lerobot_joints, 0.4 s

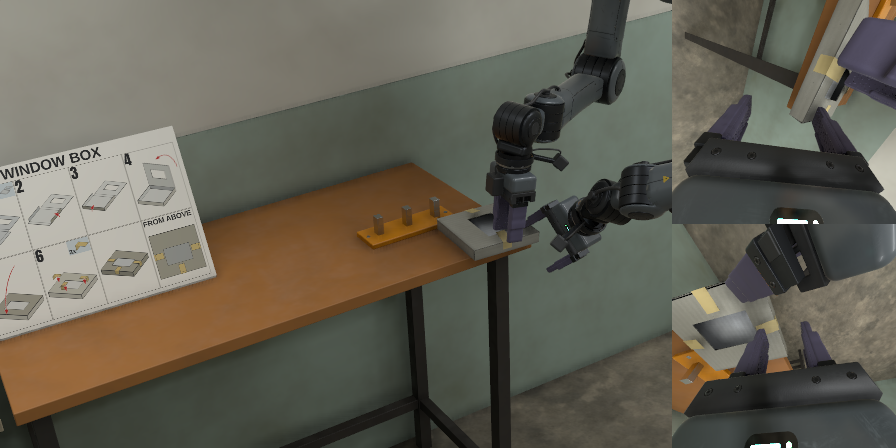R joints 3 4 -26 99 11 -95 27, 438 -114 853, 10 -2 -99, 21 98 0, 46. L joints 37 23 -89 85 -19 -11 -52, 363 -105 799, 12 -73 -67, 11 -66 75, 86. Torso joints 523. Base. Camera 1454 1162 1709, -41 -79 -45, -86 50 -9
{"right_j1.pos": 3.3, "right_j2.pos": 3.8, "right_j3.pos": -26.0, "right_j4.pos": 98.6, "right_j5.pos": 10.9, "right_j6.pos": -95.3, "right_j7.pos": 27.2, "right_grip.pos": 49, "left_j1.pos": 36.9, "left_j2.pos": 22.7, "left_j3.pos": -89.2, "left_j4.pos": 84.7, "left_j5.pos": -18.6, "left_j6.pos": -11.0, "left_j7.pos": -52.3, "left_grip.pos": 92, "t1.pos": 522.9, "forward.pos": 0.0, "left.pos": 0.0, "turn_left.pos": 0.0}

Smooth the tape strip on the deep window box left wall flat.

{"right_j1.pos": 3.8, "right_j2.pos": 2.9, "right_j3.pos": -25.3, "right_j4.pos": 97.5, "right_j5.pos": 9.0, "right_j6.pos": -94.8, "right_j7.pos": 24.2, "right_grip.pos": 49, "left_j1.pos": 36.9, "left_j2.pos": 22.6, "left_j3.pos": -89.2, "left_j4.pos": 84.6, "left_j5.pos": -18.9, "left_j6.pos": -11.3, "left_j7.pos": -52.2, "left_grip.pos": 91, "t1.pos": 522.8, "forward.pos": -0.1, "left.pos": 0.0, "turn_left.pos": 0.0}
